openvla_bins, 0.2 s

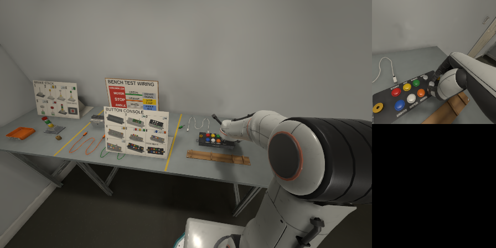R 265 88 857, -14 49 86, 86 -37 36, 7, tips 21 45 176, 23 82 178, 9 64 89, -15 61 79, -31 60 72. Base. Head 8 41. Camera 1578, 0 -75 -66

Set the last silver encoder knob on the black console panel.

128 128 128 128 128 128 0 128 128 128 128 128 128 128 128 128 128 128 128 128 128 128 128 128 128 128 128
